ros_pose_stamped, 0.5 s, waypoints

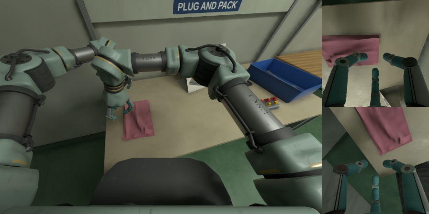R 421 192 219, 9 20 -98, -75 -63 -20, 42, tips 0 -29 147, 25 15 147, -25 15 147. L 651 236 168, 11 -3 -99, 75 65 6, 43, tips 0 29 147, 26 -15 146, -25 -15 146. Base. Head 0 48. Camera 105 6 605, 67 0 -75, 0 -100 0
right_pose: {position: {x: 0.4211, y: 0.1916, z: 0.2188}, orientation: {x: -0.904, y: 0.414, z: 0.000, w: 0.111}}
right_gripper: {position: 0.0424}
right_thumb: {thumb_x: 0.0000, thumb_y: -0.0293, thumb_z: 0.1466}
right_index: {index_x: 0.0250, index_y: 0.0146, index_z: 0.1466}
right_middle: {middle_x: -0.0254, middle_y: 0.0146, middle_z: 0.1470}
left_pose: {position: {x: 0.6509, y: 0.2362, z: 0.1685}, orientation: {x: 0.415, y: 0.908, z: 0.008, w: 0.055}}
left_gripper: {position: 0.0426}
left_thumb: {thumb_x: 0.0000, thumb_y: 0.0293, thumb_z: 0.1467}
left_index: {index_x: 0.0256, index_y: -0.0152, index_z: 0.1464}
left_middle: {middle_x: -0.0249, middle_y: -0.0146, middle_z: 0.1464}
base: {forward: 0.0000, left: 0.0000, turn_left: 0.000}
head: {pan: 0.001, tilt: 0.838}

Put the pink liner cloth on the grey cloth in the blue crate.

right_pose: {position: {x: 0.4208, y: 0.1905, z: 0.2191}, orientation: {x: -0.906, y: 0.409, z: -0.003, w: 0.109}}
right_gripper: {position: 0.0426}
right_thumb: {thumb_x: 0.0000, thumb_y: -0.0291, thumb_z: 0.1465}
right_index: {index_x: 0.0251, index_y: 0.0148, index_z: 0.1466}
right_middle: {middle_x: -0.0257, middle_y: 0.0147, middle_z: 0.1471}
left_pose: {position: {x: 0.6508, y: 0.2352, z: 0.1688}, orientation: {x: 0.415, y: 0.908, z: 0.009, w: 0.054}}
left_gripper: {position: 0.0428}
left_thumb: {thumb_x: 0.0000, thumb_y: 0.0297, thumb_z: 0.1470}
left_index: {index_x: 0.0253, index_y: -0.0150, index_z: 0.1463}
left_middle: {middle_x: -0.0248, middle_y: -0.0146, middle_z: 0.1464}
base: {forward: -0.0086, left: 0.0210, turn_left: 0.010}
